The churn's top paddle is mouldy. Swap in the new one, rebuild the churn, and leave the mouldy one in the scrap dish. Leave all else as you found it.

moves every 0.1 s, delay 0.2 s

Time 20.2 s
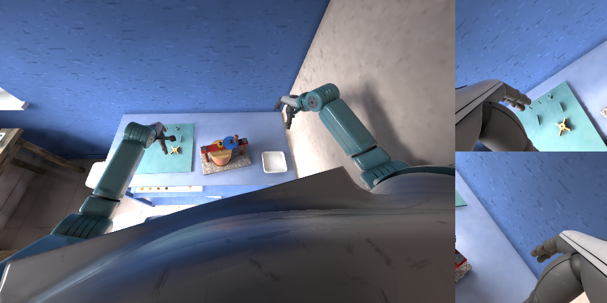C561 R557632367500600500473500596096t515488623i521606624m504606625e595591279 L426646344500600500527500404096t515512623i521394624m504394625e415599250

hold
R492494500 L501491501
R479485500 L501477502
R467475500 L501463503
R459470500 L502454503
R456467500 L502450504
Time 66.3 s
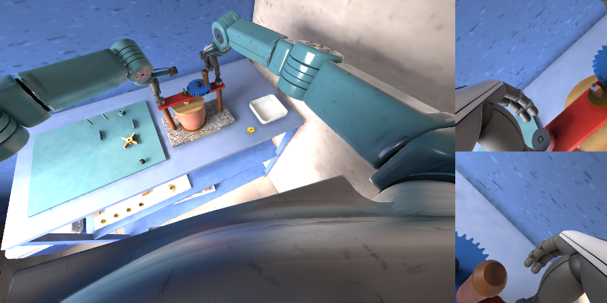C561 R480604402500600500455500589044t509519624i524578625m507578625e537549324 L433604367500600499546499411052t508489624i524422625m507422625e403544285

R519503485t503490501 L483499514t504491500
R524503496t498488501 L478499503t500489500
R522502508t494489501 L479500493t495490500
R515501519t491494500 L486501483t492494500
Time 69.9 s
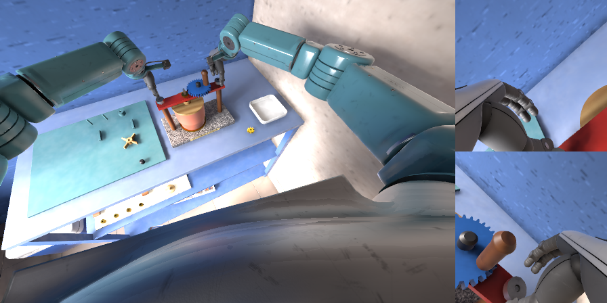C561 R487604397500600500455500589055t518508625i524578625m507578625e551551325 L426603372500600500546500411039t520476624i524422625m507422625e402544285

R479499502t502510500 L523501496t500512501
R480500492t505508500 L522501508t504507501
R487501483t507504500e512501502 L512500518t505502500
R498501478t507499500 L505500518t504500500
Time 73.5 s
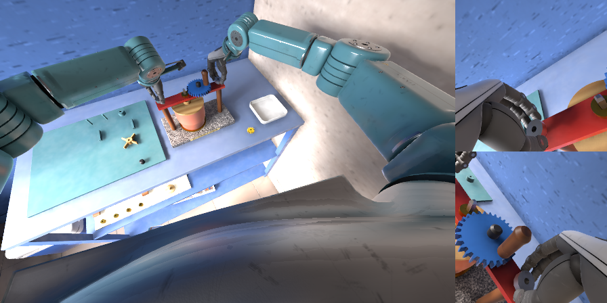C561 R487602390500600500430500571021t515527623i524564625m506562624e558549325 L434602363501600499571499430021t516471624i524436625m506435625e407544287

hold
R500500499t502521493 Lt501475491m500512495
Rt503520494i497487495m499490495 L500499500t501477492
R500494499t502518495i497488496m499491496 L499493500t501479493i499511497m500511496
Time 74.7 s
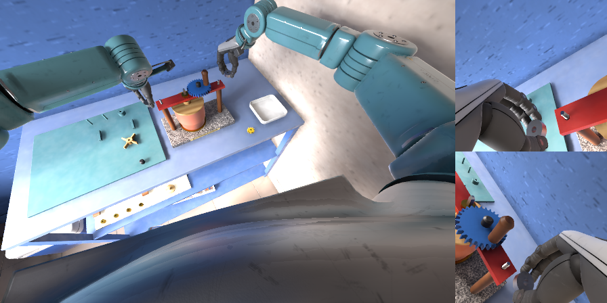C561 R499596392500600500428500570021t515525624i524562625m506560625e568546325 L427598352500600500572500431021t515471624i524436625m506434625e394542281

R510551501500509500500 L485543477500509500500
R506551501500509500500 L490547484499509500500e490517483
R504551501500510500500m499495498 L493549489499509500500e496517488
R503551500500510500500 L495550493500509500500e500520491
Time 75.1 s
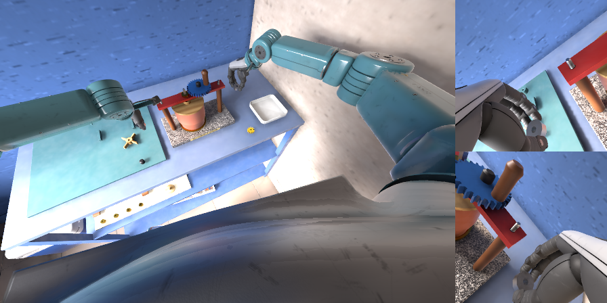C561 R507615393500600500438500579021t516525624i524562626m507560625e571554322 L418612338500600500562500422021t515471624i524436625m506434625e382548268

R502550499500509500500 L497550494500509500500t501485496e503522493
R501544500500508500500 L499545496500508500500e505519496
R500537500501506500500 L499537499500507500500e506516498
R500527500501504500500 L499528500e506513500
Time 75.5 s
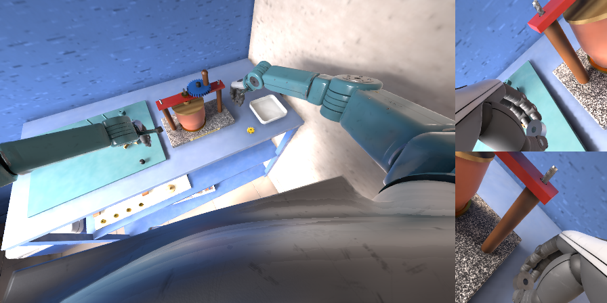C561 R508637393500600499450500587021t516525624i524562626m506560625e564564320 L416634335500600499551499414021t515471624i524436625m506434625e382557264

R500518500 L500518500e505509500
R500509501 L501509500e503505500
L500502500501500500500e501501500
hold
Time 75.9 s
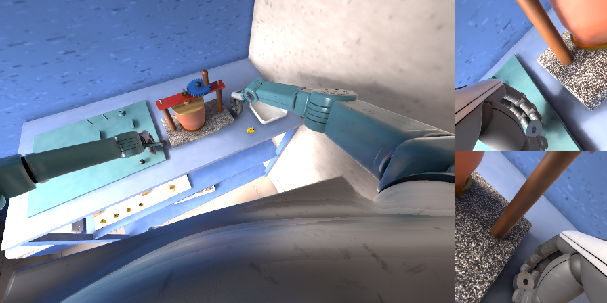C561 R508649393499600500456500590021t516525624i524562626m506560625e556570317 L416646334500600499545499411021t515471624i524436625m506435625e385562264

L500500500
Lt502485496m500508497
hold
Rt501507498i499495498m500497499 Lt501492498i499504499m500505498
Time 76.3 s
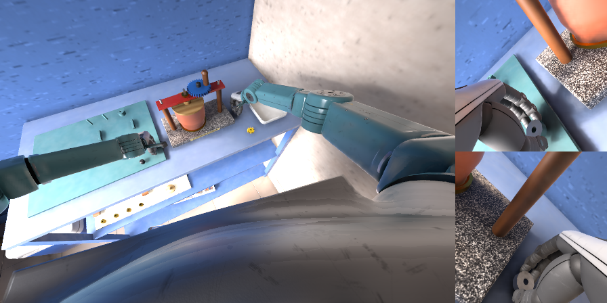C561 R508650393500600500456500590021t516525624i524562626m506560625e555570317 L416647334500600500545500411021t515471624i524436625m506435625e385563264

Rt500501500i500499500m500499500 Lt500499500i500501500m500501500
Rt500499500i500501500m500501500 Lt500501500i500499500m500499500
Rt500499500i500502500m500502500 Lt500501500i500498500m500498500
R500498500t500498500i500502500m500502500 L500496500t500501500i500498500m500498500
R500491500t500498500i500503500m500503500 L500489500t500502500i500497500m500497500
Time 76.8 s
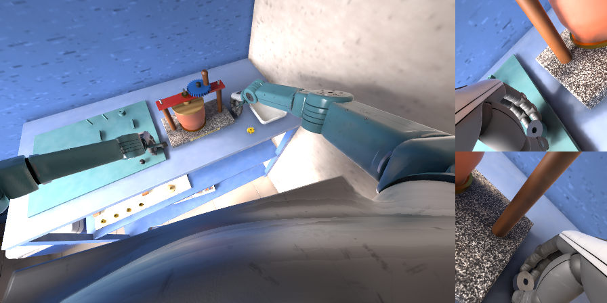C561 R508650393500600500456500590023t516524624i525563626m506561625e555570317 L416647334500600500545500411024t515473625i524436625m506434626e385563264

R500481500t500496500i500505500m500505500 L500481501t500504500i500496500m500496500
R501472500t500491500i500512499m500513500 L500472501t500509500i500491500m500491500
R499463500t500487500i499515499m500517500 L501462503t500513500i500486500m500487500
R498454500t500491500e521477508 L503453506m500491500e492475503
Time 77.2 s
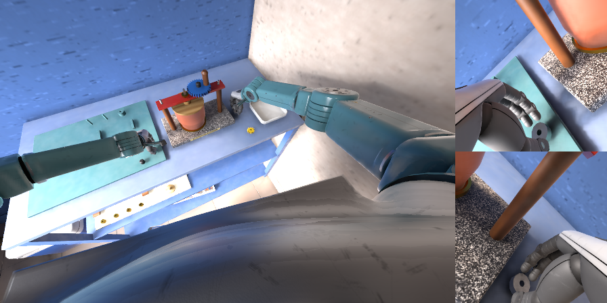C561 R508647393500600500456500590029t516522624i524567626m506565625e559569318 L416643334500600500545500411029t515475625i524432625m506430626e383561264

R497448500t500497500e518474509 L506448511e496472508
R495446500e514474508 L510448518e501474512
R491447499499499500500 L514452524m500499500e508479517
R486448499 L517457531e516481523
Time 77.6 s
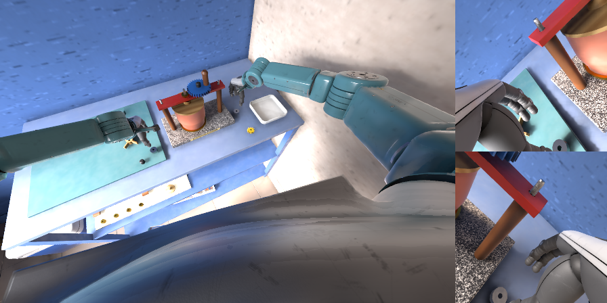C561 R507628393500600501456499590056t515511624i524582625m506581625e567560321 L417624337500600500545500411054t514487625i524419625m506419626e380551265

R479452499 L519463536e522482527
R468460499 L521468540
R464473499 L521477538
R467489499500500499500 L518488532
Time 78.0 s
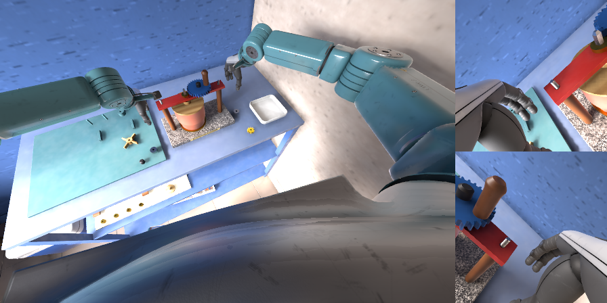C561 R501605392500600500455500589055t515512624i524582625m506582625e568550324 L424605350500600499545499411055t515488625i524418625m506418626e386542274

R478500499 L512497522
R489503499 L505500511
hold
hold
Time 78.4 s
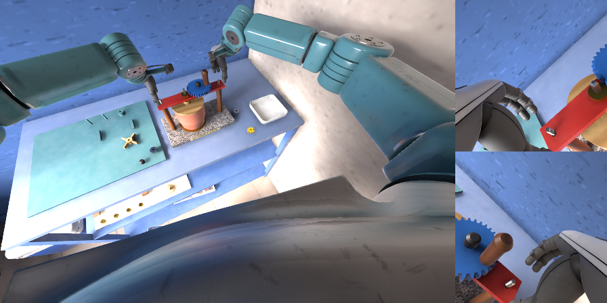C561 R489599392501600500455501589055t515512624i524582625m506582625e557547326 L432599363500600499545499411055t515488625i524418625m506418626e398540283

R501500500
hold
hold
R501500501 L500501500
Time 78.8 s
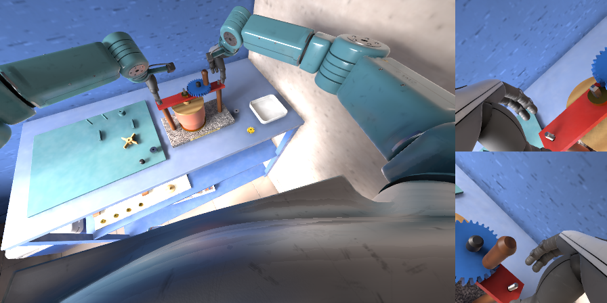C561 R488599392500600500455500589055t515512624i524582625m506582625e557547326 L432599364500600499545499411055t515488625i524418625m506418626e399540284

hold
hold
hold
R499510496500499500500 L503510498
R498520494t500504500i500497500m500497500 L506519497501499500500t501497500i499503500m500503500
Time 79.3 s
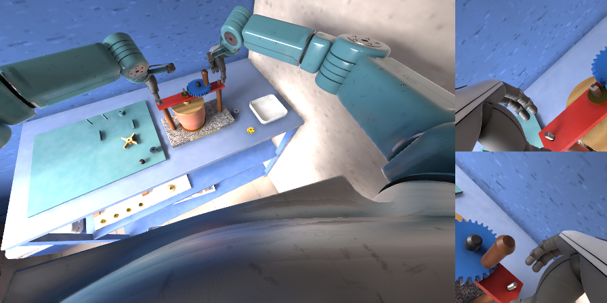C561 R488599392500600500455500589055t515512624i524582625m506582625e557547326 L432599364500600499545499411055t515488625i524418625m506418626e399541284

R498522495t500507500i500495500m500495500 L506522498t501495500i499505500m500505500
R499517498 L502517499500500500500i500505500m500505500
R500509500t500505500i500496500m501495500 L500510499t500495500i500505500m500506500
Rt500504500i500496500m501495500 Lt500496500i500505500m500506500
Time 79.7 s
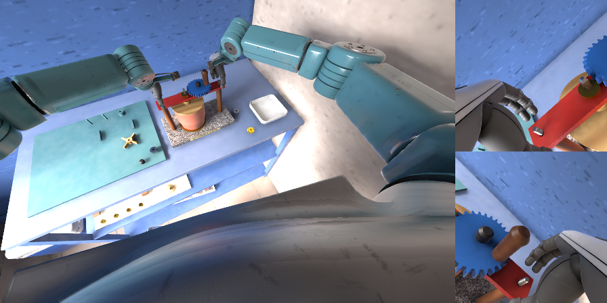C561 R487605390500600500454500589050t516515624i524579625m506579625e557550325 L434605363500600500546500411051t515486625i524421625m506421626e400544284

Rt500499500i500496500m500495500 Lt500496500i500505500m500506500
Ri500496500m500501500 L500500500t500496500i500499500m500500499
Rt500508499i500498500m500497499 Lt501486497i499507499m500508497
Rt501525495i499491499m500490497 Lt502471492i498514497m500515495
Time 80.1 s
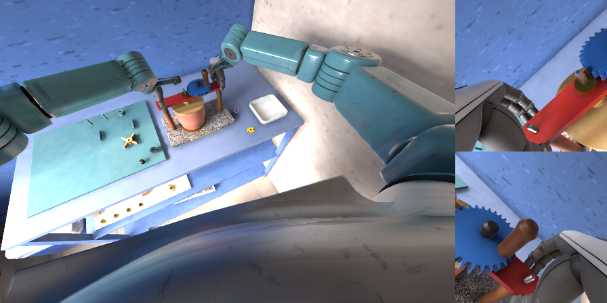C561 R487608390500600500454500589043t515517624i524574625m506574625e556552325 L434608363500600500546500411042t515482625i524425626m506426626e400545284

Rt503537488i498483496m499482494 Lt504460485i498521494m499521492
Rt504539486i498480495m499480493
Rt504539485i498478494m499478492 L500500500t504461485i498522494m499522492
Rt504539485 L500499500500499500500
R500498500 L500498500
R500495500 L500495500
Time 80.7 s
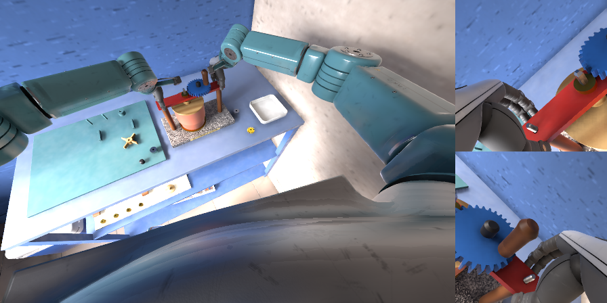C561 R487608390500600500454500589038t515521624i523573625m507573625e556552325 L434608363500600500546500411038t515479624i524427625m506426625e400545284

R500491500 L500490500
R500487500 L500486500
R500482500 L500482500e498489500
R500477500 L500478500e498485501
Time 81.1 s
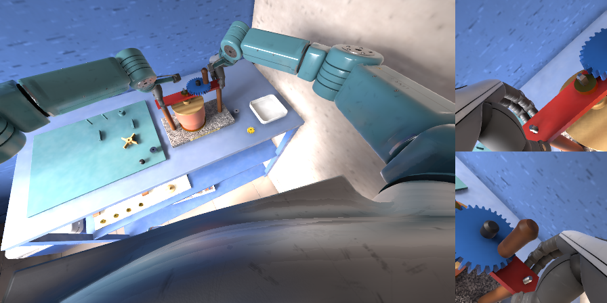C561 R487605390500600500454500589038t515521624i523573625m507573625e557551325 L434605363500600500546500411038t515479624i524427625m506427625e400545284

R500474500 L500476500
R500477499500499500500 L500478499
R500485499 L500485500
hold
